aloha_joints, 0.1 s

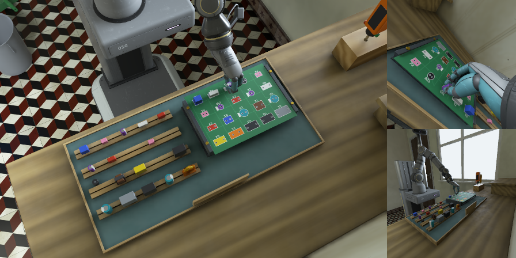R joints -82 16 -57 131 -38 9 67, 435 152 61, 2 -1 -100, 100 -1 2, 3, tips 13 32 105, 20 47 104, 5 48 105. Torso joints 538. Base. Camera 778 -122 796, -34 17 -92, 44 90 1
[-1.429, 0.285, -0.988, 2.279, -0.667, 0.152, 1.167, 0.03, 0.013, 0.032, 0.105, 0.020, 0.047, 0.104, 0.005, 0.048, 0.105, 0.538, 0.000, 0.000, 0.000]

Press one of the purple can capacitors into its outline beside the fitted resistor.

[-1.401, 0.320, -0.962, 2.281, -0.652, 0.122, 1.170, 0.00, 0.015, 0.055, 0.095, 0.018, 0.038, 0.101, 0.004, 0.038, 0.101, 0.537, 0.000, 0.000, 0.000]
